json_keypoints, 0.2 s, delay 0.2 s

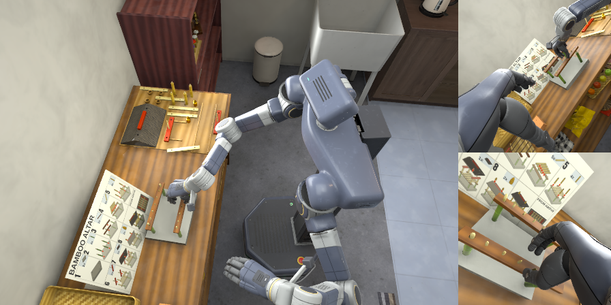R 559 62 161, 0 0 -100, 98 -21 0, 31, tips 15 24 124, 24 69 126, 7 70 126, -10 41 65, -22 40 59. L 312 409 395, 19 -15 -97, -77 60 -24, 96, tips 15 12 123, 21 -106 124, 4 -106 125, -13 -107 122, -28 -104 102. Base. Camera 379 590 1374, -3 -53 -85, -100 6 0
{"right": {"points": [558.9, 61.5, 280.9, 533.8, 67.2, 161.0, 583.3, 56.8, 160.8], "thumb": [14.7, 23.8, 124.5], "index": [23.7, 69.3, 125.7], "middle": [6.8, 69.5, 125.7], "ring": [-9.7, 41.0, 65.1], "little": [-21.9, 39.8, 58.6]}, "left": {"points": [289.8, 426.7, 511.5, 267.9, 443.5, 381.1, 356.8, 374.3, 408.9], "thumb": [15.1, 12.0, 123.1], "index": [21.1, -105.7, 124.2], "middle": [4.0, -106.2, 125.3], "ring": [-12.5, -106.9, 121.5], "little": [-28.1, -104.4, 102.2]}, "base": [0.0, 0.0, 0.000]}

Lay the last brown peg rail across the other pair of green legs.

{"right": {"points": [570.0, 57.7, 279.6, 545.0, 63.1, 159.7, 594.2, 52.7, 159.5], "thumb": [14.6, 23.9, 124.5], "index": [23.6, 69.4, 125.7], "ring": [-9.7, 40.0, 65.6], "little": [-20.9, 38.8, 59.7]}, "left": {"points": [290.0, 427.2, 511.4, 268.2, 443.9, 381.0, 357.1, 374.8, 408.8]}}
